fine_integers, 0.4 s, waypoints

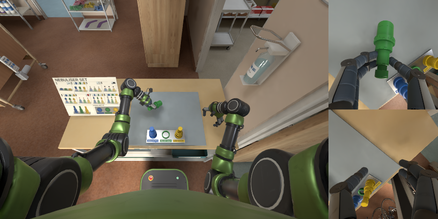R 453 -288 993, 0 0 -100, -72 -70 0, 70, tips 0 -44 145, 12 43 147, -12 43 147. L 573 85 938, 8 -31 -95, -60 -77 20, 20, tips 0 19 144, 12 -19 146, -12 -18 146. Base. Head 0 60. Camera 100 0 1731, 50 0 -87, 0 -100 0
45326,-28837,99271,28915,-12257,10,6970,0,-4374,14529,1151,4298,14685,-1151,4314,14684,57292,8514,93830,27146,-8883,2552,2036,0,1868,14418,1152,-1950,14632,-1152,-1806,14570,0,0,0,-4,10502

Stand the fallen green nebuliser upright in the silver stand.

45332,-28852,99264,28916,-12258,11,6961,0,-4402,14529,1151,4288,14693,-1151,4303,14692,51053,3654,97217,28534,-4589,-3036,548,0,510,13896,1152,-450,14032,-1151,-710,14208,-10,-10,-3,-16,10503
